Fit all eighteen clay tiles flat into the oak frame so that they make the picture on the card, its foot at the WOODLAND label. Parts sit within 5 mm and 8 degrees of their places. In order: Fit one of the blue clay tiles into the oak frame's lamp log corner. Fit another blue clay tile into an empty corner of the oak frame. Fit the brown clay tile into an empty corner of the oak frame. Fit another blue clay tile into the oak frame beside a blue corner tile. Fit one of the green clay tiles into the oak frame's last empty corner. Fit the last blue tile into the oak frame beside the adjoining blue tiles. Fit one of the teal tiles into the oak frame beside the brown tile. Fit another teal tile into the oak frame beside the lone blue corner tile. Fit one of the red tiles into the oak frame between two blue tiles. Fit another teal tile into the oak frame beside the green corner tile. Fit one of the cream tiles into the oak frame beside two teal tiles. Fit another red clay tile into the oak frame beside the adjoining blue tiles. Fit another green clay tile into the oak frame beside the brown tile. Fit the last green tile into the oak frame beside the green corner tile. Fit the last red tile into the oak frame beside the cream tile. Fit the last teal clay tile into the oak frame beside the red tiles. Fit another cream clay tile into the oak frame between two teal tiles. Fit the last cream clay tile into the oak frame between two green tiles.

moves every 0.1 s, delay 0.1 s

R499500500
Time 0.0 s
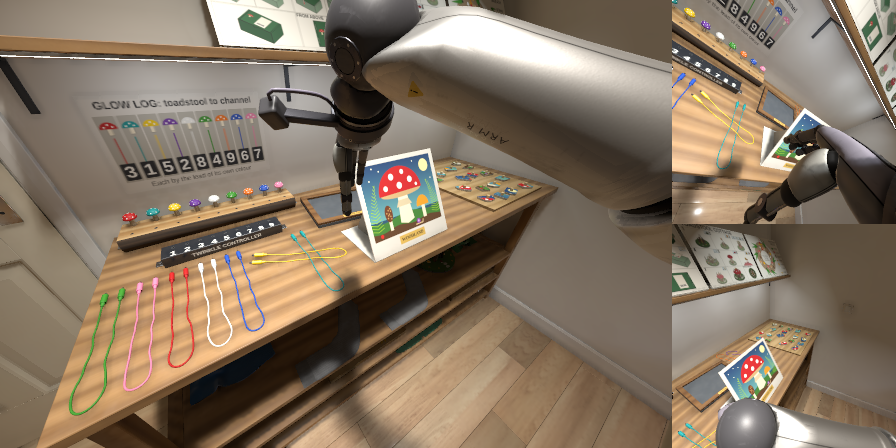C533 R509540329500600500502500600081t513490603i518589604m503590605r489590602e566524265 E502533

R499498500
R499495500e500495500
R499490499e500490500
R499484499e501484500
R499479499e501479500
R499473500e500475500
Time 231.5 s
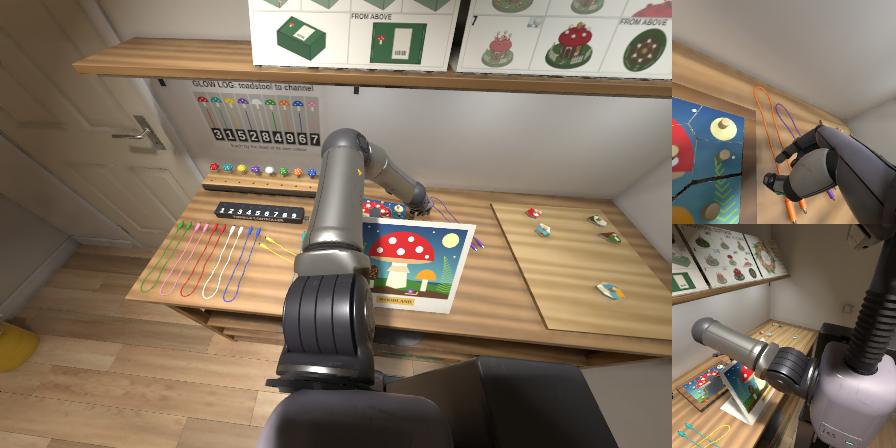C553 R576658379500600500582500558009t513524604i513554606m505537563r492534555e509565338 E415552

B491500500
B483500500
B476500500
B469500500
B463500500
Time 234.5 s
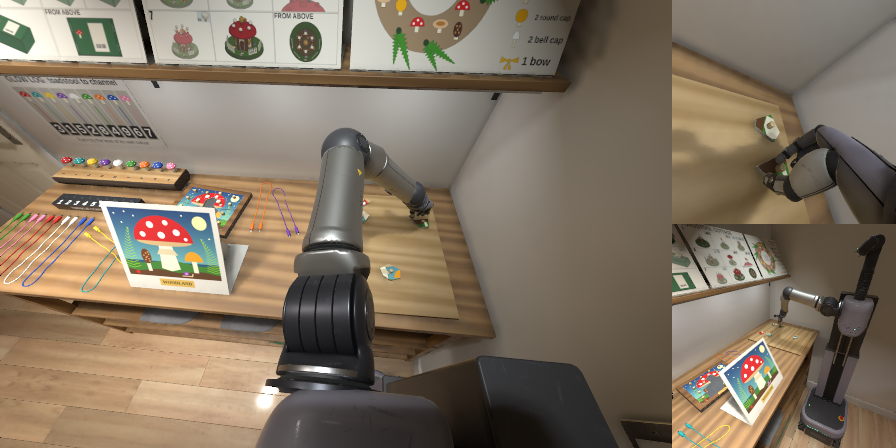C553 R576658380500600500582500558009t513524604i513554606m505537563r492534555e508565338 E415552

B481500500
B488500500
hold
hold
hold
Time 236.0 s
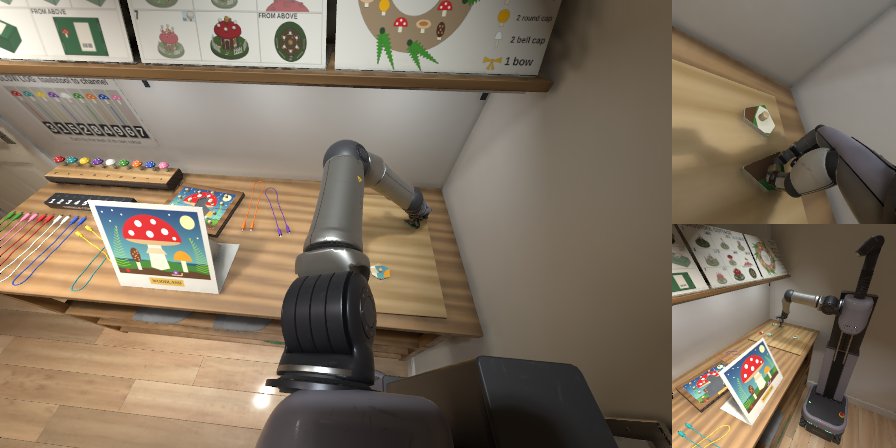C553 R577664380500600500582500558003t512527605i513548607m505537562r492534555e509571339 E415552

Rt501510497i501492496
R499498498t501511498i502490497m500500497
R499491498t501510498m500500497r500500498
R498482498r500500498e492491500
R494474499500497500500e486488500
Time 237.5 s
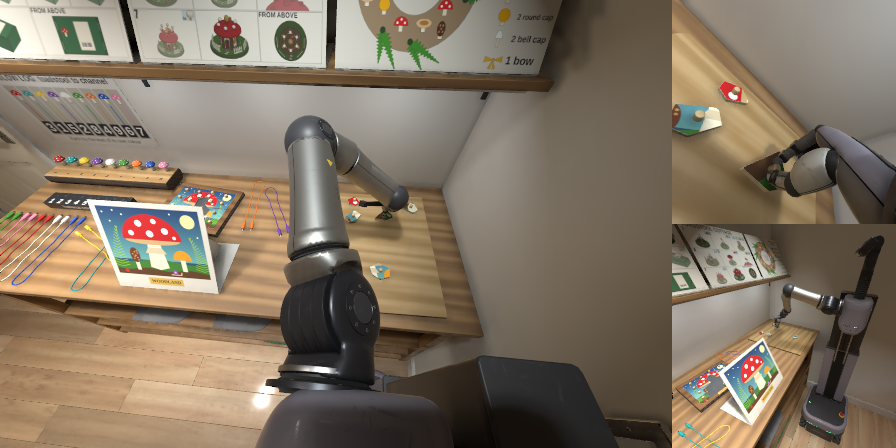C553 R543653378501600500518500598001t512528605i514548606m505537555r492535549e492557336 E415552

R441500497500461500500
R440499498500461500500
R441499497500461500500
R441499498500461500500
R441499498500461500500e492493496
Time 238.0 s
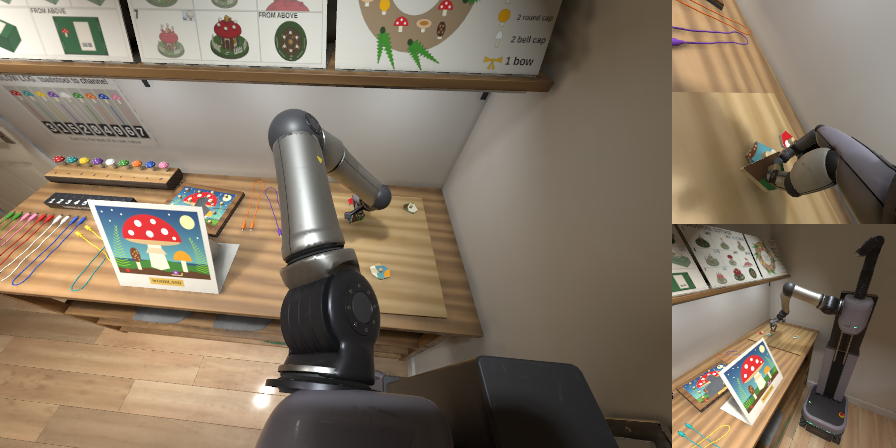C553 R519653377501600501462500593001t512528605i514548606m505537555r492535549e486554334 E415552

R441499498499461501500
R441499498499461501500
R441499497499461501500
R441500497500461500500
R441499497500461500500e493499497
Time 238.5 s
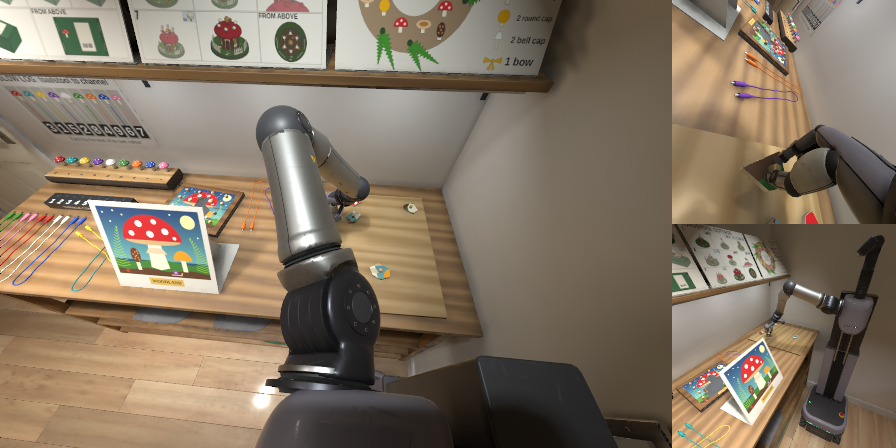C553 R494654377500600500419500558001t512528605i514548606m505537555r492535549e483552332 E415552

R441499498500461500500e494501498
R441499498500461500500
R442500498500462500500
R443501498500462500500
R445502498500464500500
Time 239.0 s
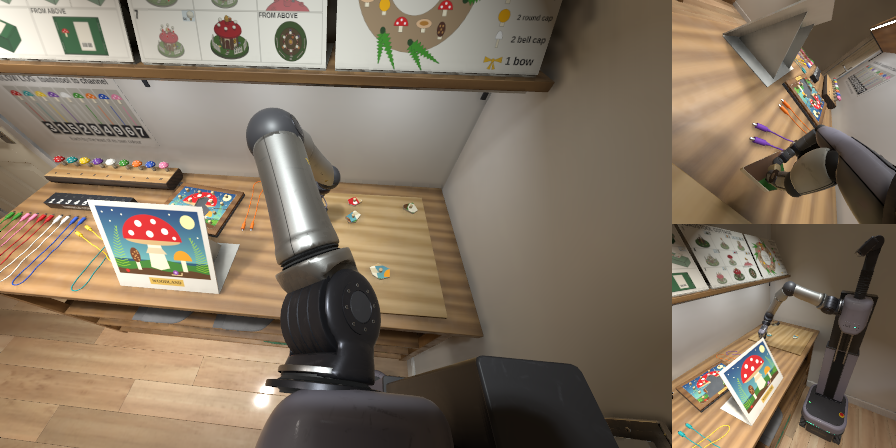C553 R470654376501600500400501506001t512528605i514548606m505537555r492535549e479554331 E415552

R453504498500469500500
R463505498500476500500
R477506498500484500500t502509498m500501499r500501499
R487505498
R495503498500496501500
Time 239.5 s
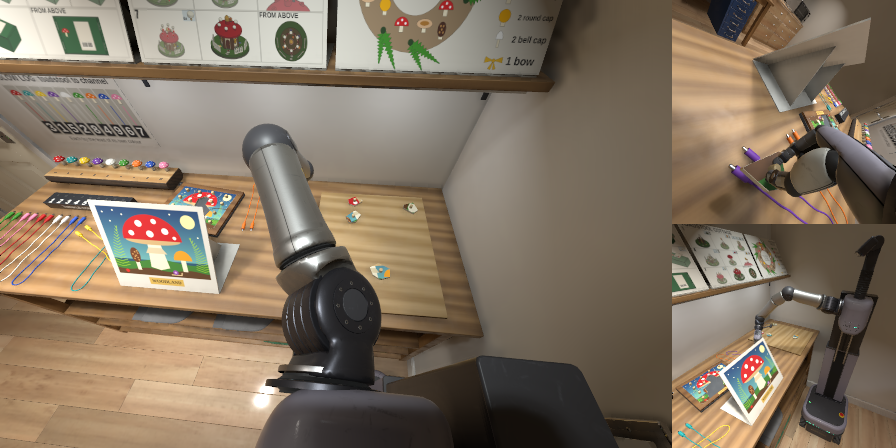C553 R456656375501600500404501472002t513528605i514548606m505538554r492536548e476560332 E415552

R499501499500499501500
hold
R500499499
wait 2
B501500500
B508500500
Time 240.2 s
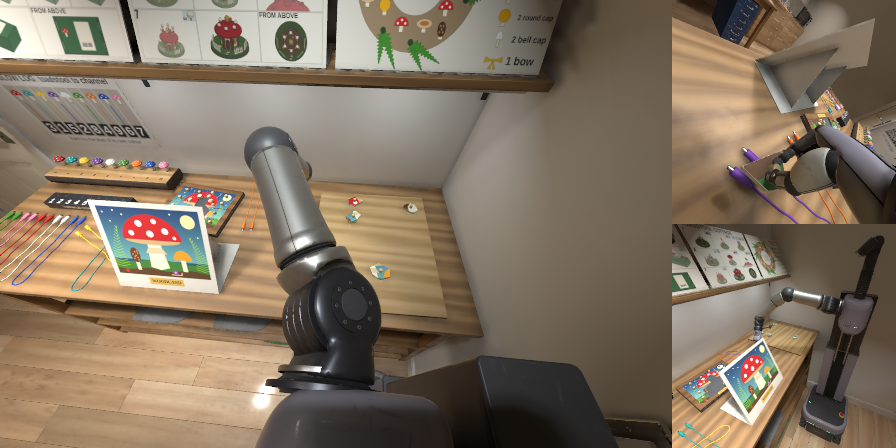C553 R455657375500600500404500472002t513528605i514548606m505538554r492536548e476561332 E415552

B518500500
B530500500
B539500500
B548500500
B555500500
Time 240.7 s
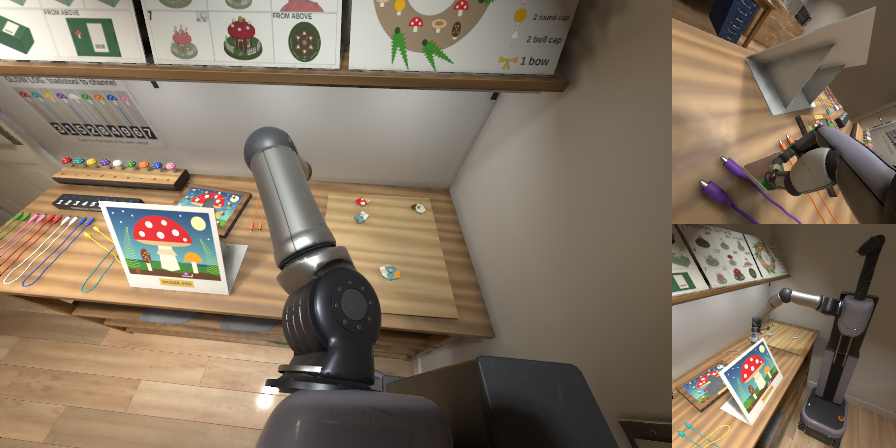C553 R455657375500600500404500472002t513528605i514548606m505538554r492536548e473561333 E415552

B562500501
B566500501
B570500500
B572500500
B574500500
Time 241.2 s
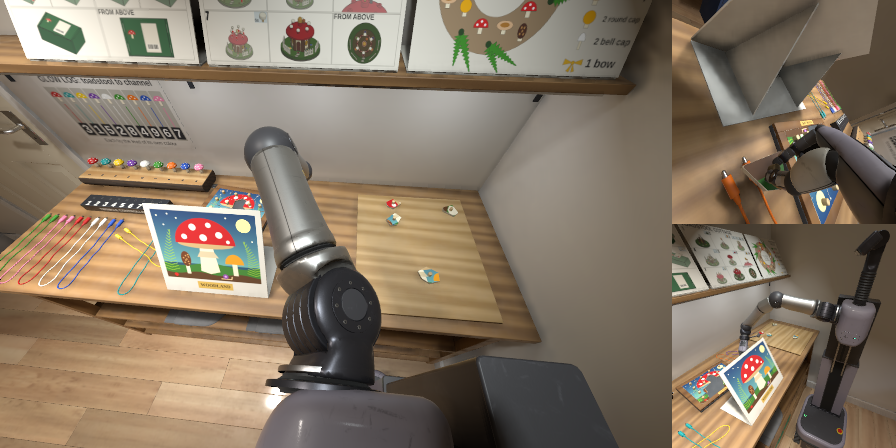C553 R455657375500600500404500472002t513528605i514548606m505538554r492536548e473561333 E415552

B573500501
B570500500
B566500500
B561500500
B555500501
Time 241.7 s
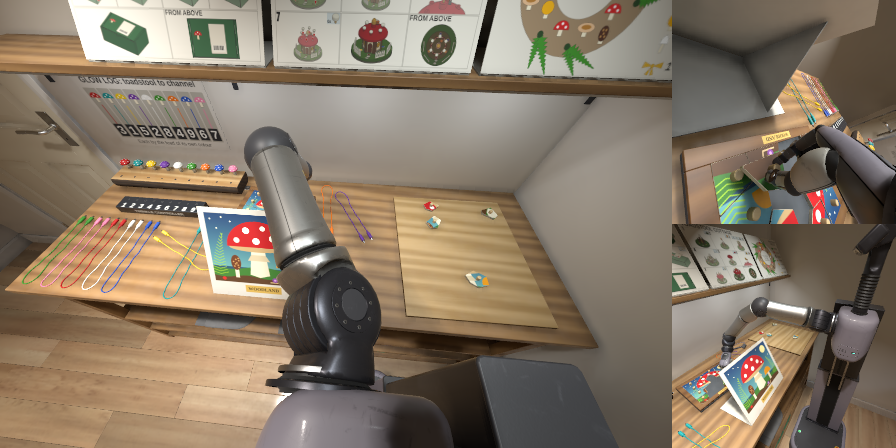C553 R455657375500600500404500472002t513528605i514548606m505538554r492536548e474561333 E415552

B547500501
B538500500
B529500500
B519500500
hold
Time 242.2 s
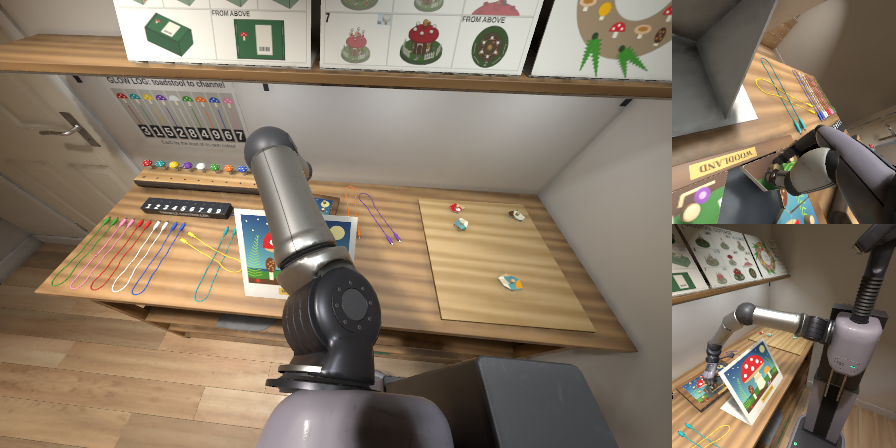C553 R456657375500600500404500472002t513528605i514548606m505538554r492536548e477561332 E415552

hold
hold
hold
hold
hold
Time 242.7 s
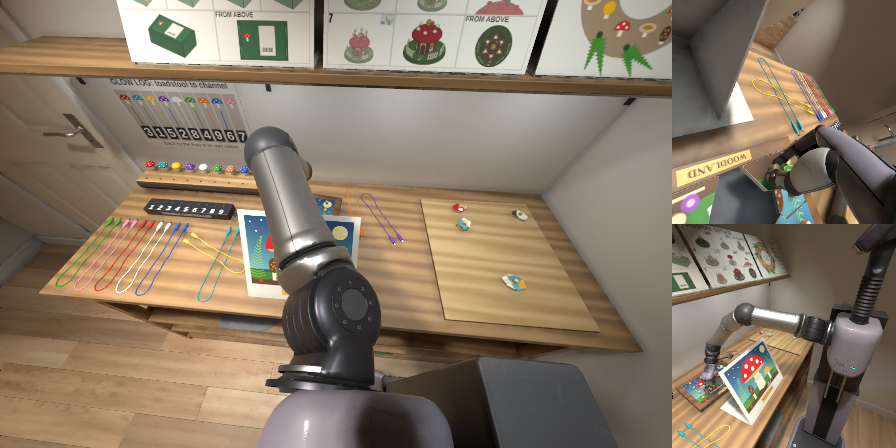C553 R455657375500600500404500472002t513528605i514548606m505538554r492536548e476561332 E415552

R497504500497499502500
R496507502495499503500
R497510503495499503500
R498511502
R500511500
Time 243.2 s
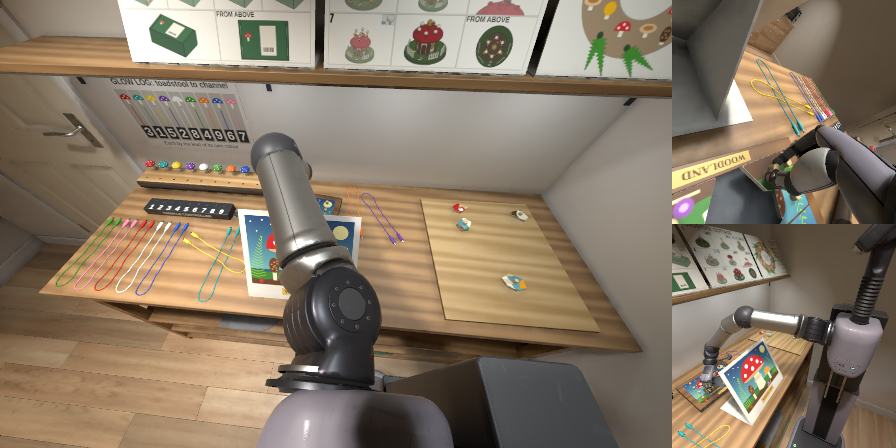C553 R454659376498600495404496471002t513528605i514548606m505538554r492536548e479566334 E415552

R500510499
R499508498
R497506498
R496504498
R497502498t501508498i500493498
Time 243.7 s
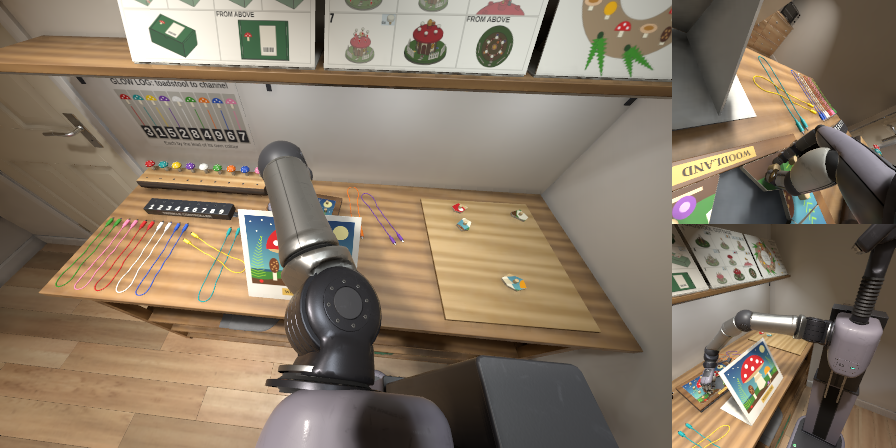C553 R453663376497600495404496471002t513528605i514548606m505538554r492536548e479569335 E415552

R498501498t500503499i500498499
R498501499t499500500i500501500
R498501499t500498500i501503500
Rt500498500i500504500
Rt500497500i500505500
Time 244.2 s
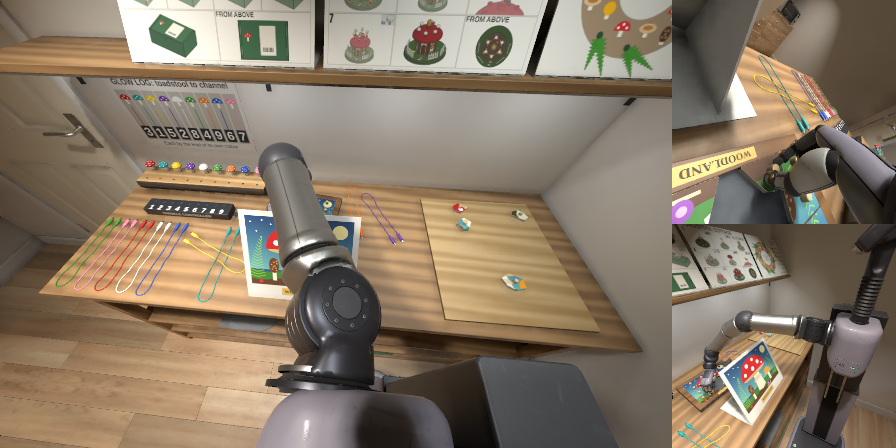C553 R452664376497600495404496471006t514525605i514549606m505538554r492536548e479570335 E415552

Rt499495499i499506499m500500502r500499503
Rm500498504r500499504
Ri499502500m500499503r500499505
R501500499t498498499m500500502r500499504
R501495499m500500502r500499503
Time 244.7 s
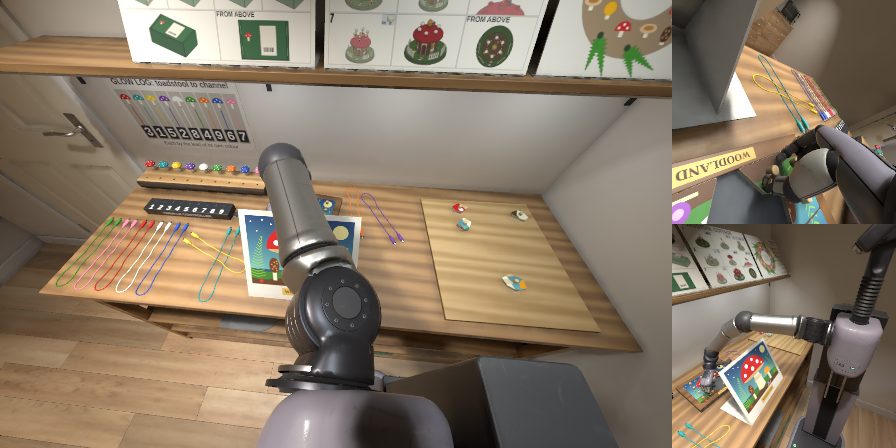C553 R452664376497600495404496471012t513522604i513555606m505536557r492534552e479570335 E415552

R501487499
R503479500500501500500t500501500m500500502r500500501
R509474502500504500500t501503501m500500502r500500501
R521475508500511500500m500500502
R537479514501519500500m500500502
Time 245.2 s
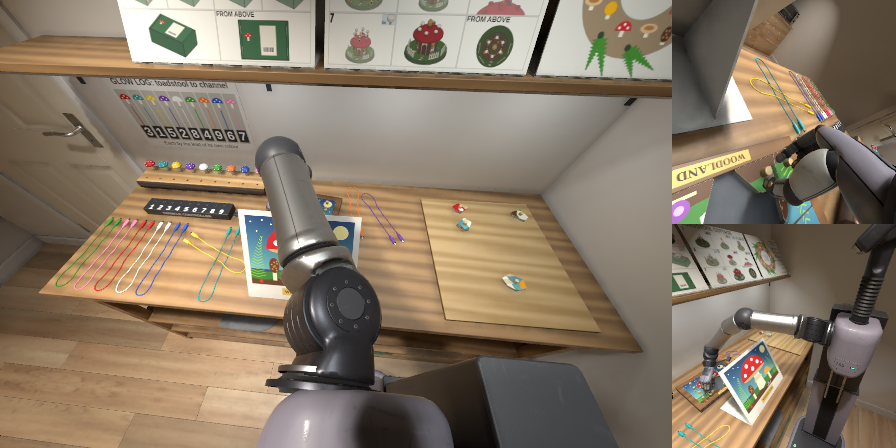C553 R454658377497600495404496473011t512522604i513555606m505536560r492534555e480563334 E415552

R552486521501527499500m500500502e516487503
R565493526501533499500e519494504
R572497530501537498500
R576499532501539498500
R576499532501539498500
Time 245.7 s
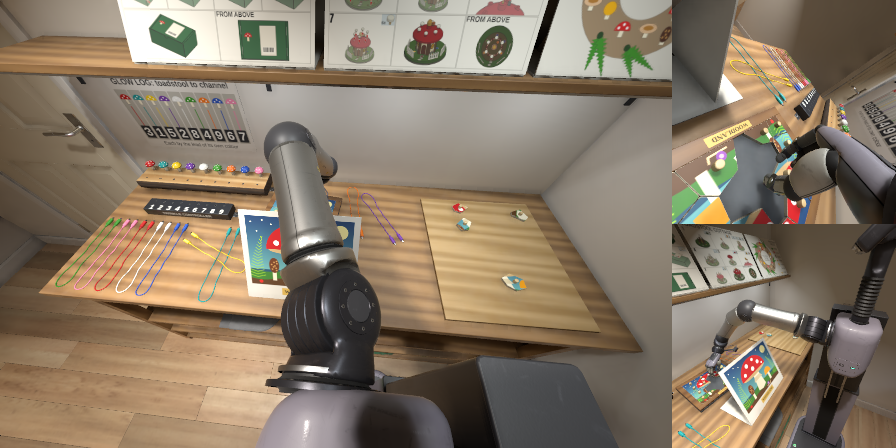C553 R477653387497600498401497515010t513524605i513555606m505536562r492534555e487560336 E415552

R576500532501540498500
R575501531501539498500
R574503531501538498500
R566505528501534498500
R555507523501529498500
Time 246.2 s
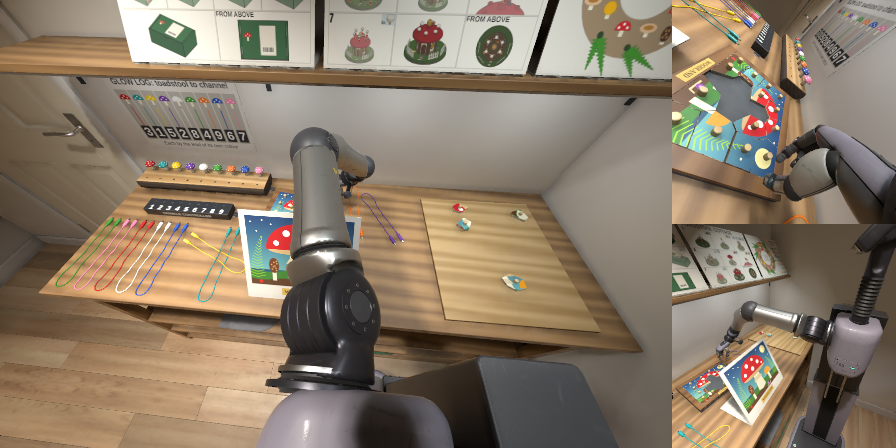C553 R509654401499600499424499565010t513524605i513555606m505536562r492534555e498567339 E415552

R539508516501521499500
R523508509501513499500
R511506504
hold
R500501500
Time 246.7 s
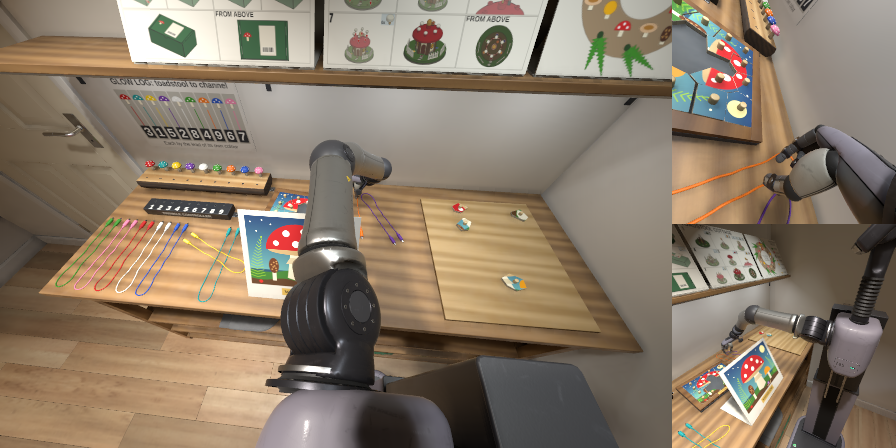C553 R522657407500600500442500581010t513524605i513555606m505536562r492534555e503572339 E415552

hold
hold
hold
B498500500
B491500500
B481500500
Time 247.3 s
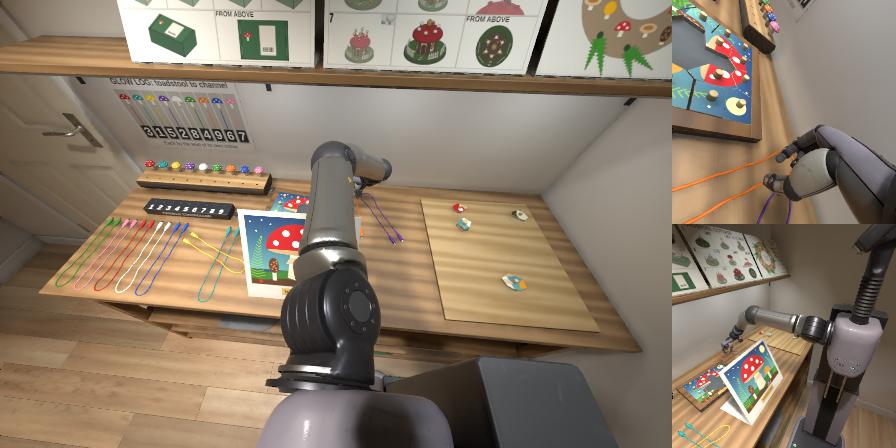C553 R523658407500600500442500581010t513524605i513555606m505536562r492534555e504572339 E415552

B470500501
B460500501
B451500501
B444500500
B438500500
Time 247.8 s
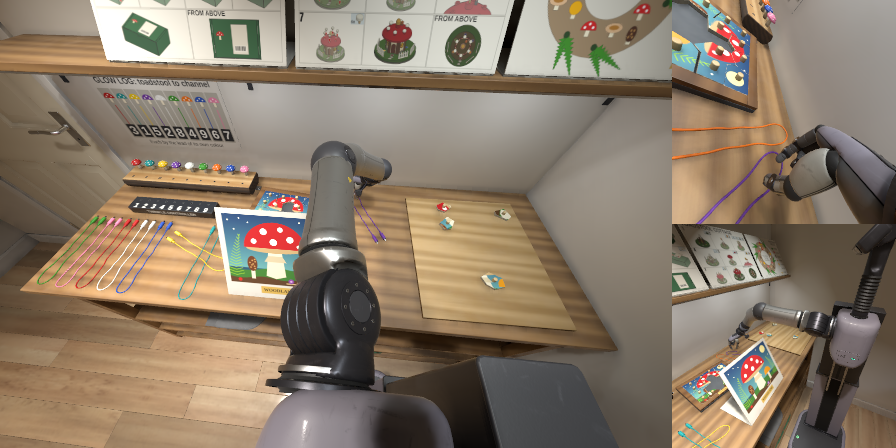C553 R522658407500600500442500581010t513524605i513555606m505536562r492534555e504572339 E415552

B433500501
B429500501
B427500501
B427500501
B429500501
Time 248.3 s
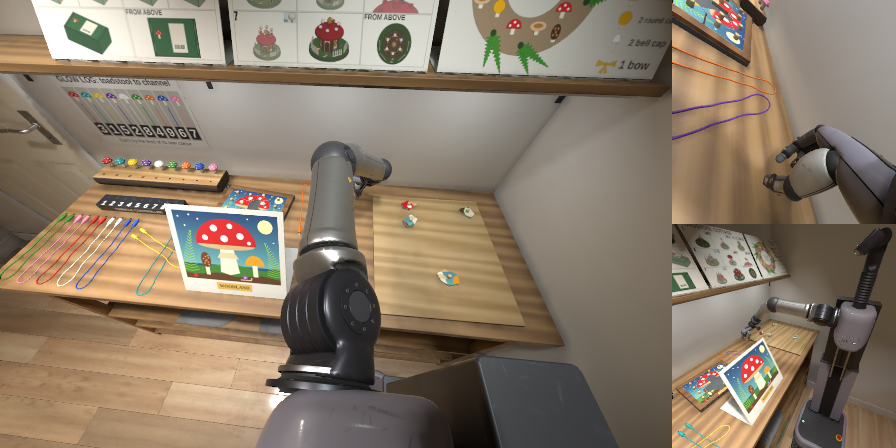C553 R522658407500600500442500581010t513524605i513555606m505536562r492534555e503572339 E415552

B432500501
B436500500
B441499500
B448499500
B456500501
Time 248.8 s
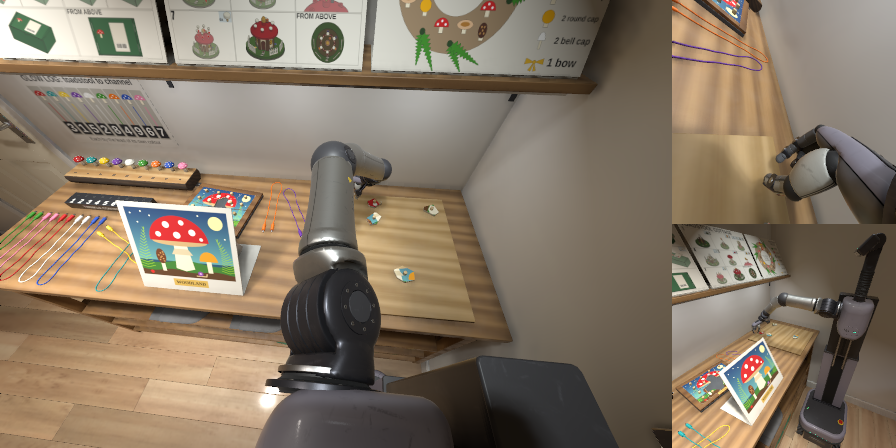C553 R522658407500600500442500581010t513524605i513555606m505536562r492534555e502572339 E415552

B466500501
B476500501
B486500500
hold
hold
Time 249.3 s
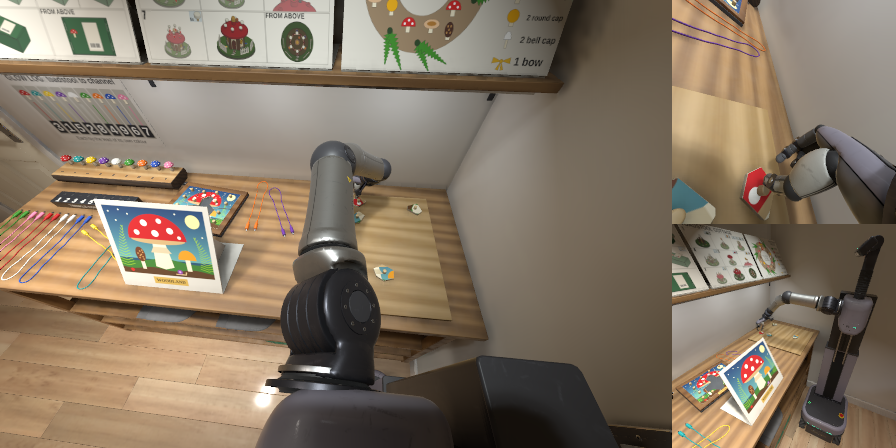C553 R521658407500600500442500581010t513524605i513555606m505536562r492534555e502572339 E415552

hold
hold
hold
hold
hold
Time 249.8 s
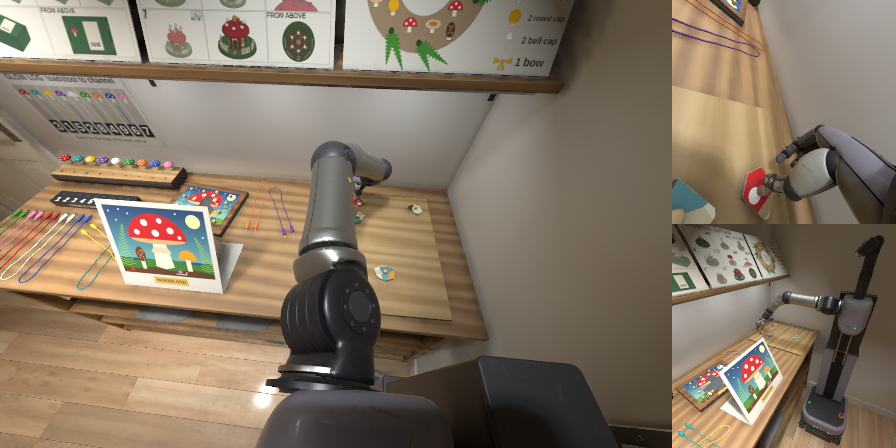C553 R522658407500600500442500581010t513524605i513555606m505536562r492534555e503572339 E415552

hold
R509502497
R517505496
R518507496
R510508497
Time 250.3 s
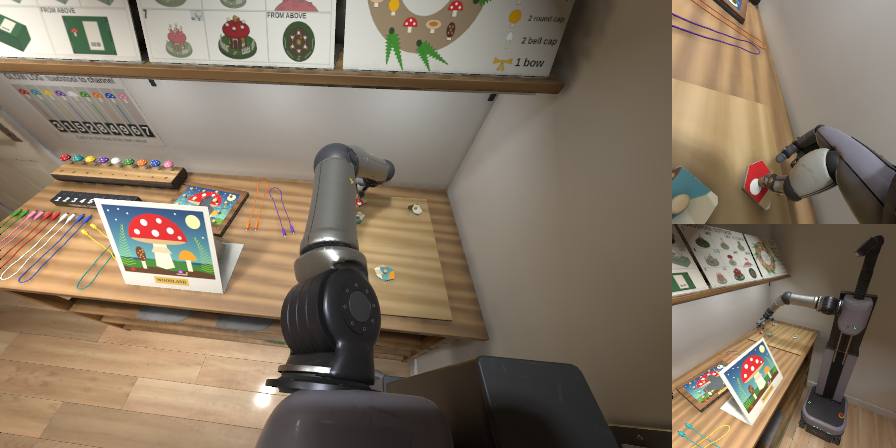C553 R526659406500600500442500581010t513524605i513555606m505536562r492534555e506574339 E415552

R503509499
R500510499t500505500i500494500
R499509499i500493500
R499508498t500505500i501493500
R499505499t500505500i501492500
